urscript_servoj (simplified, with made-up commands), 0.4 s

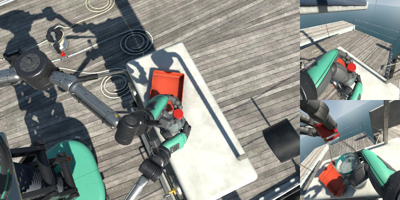R joints 43 31 -41 82 -129 31 -112, 658 -77 118, 26 83 -49, 95 -31 -1, 60, tips 16 5 124, 21 79 125, 4 82 125, -13 83 122, -28 78 109. L joints 96 -5 -87 58 40 -87 136, 651 -93 268, 54 -32 -77, -51 -86 0, 27, tips 13 -27 124, 23 -69 126, 6 -69 124, -10 -42 57, -22 -42 51. Torso joints 339. Camera 471 -287 1065, 14 32 -94, 91 -41 0
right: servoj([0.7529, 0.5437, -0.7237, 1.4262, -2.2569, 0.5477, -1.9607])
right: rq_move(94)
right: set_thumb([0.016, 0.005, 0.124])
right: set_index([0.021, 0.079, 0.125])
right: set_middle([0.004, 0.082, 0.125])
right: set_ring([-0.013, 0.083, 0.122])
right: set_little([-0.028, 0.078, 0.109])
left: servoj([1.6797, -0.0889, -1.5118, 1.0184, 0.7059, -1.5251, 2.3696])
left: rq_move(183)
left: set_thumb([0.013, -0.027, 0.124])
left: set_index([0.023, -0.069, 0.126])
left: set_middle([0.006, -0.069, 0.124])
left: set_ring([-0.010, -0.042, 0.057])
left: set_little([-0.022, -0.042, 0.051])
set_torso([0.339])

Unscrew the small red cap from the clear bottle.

right: servoj([0.7368, 0.5342, -0.7069, 1.4477, -2.3358, 0.5645, -1.8959])
right: rq_move(134)
right: set_thumb([0.016, 0.034, 0.121])
right: set_index([0.021, 0.063, 0.122])
right: set_middle([0.005, 0.071, 0.123])
right: set_ring([-0.013, 0.079, 0.121])
right: set_little([-0.026, 0.075, 0.109])
left: servoj([1.6821, -0.2255, -1.5084, 0.8272, 0.6918, -1.6140, 2.4407])
left: rq_move(174)
left: set_thumb([0.014, -0.024, 0.124])
left: set_index([0.023, -0.071, 0.125])
left: set_middle([0.006, -0.071, 0.124])
left: set_ring([-0.009, -0.042, 0.057])
left: set_little([-0.021, -0.041, 0.052])
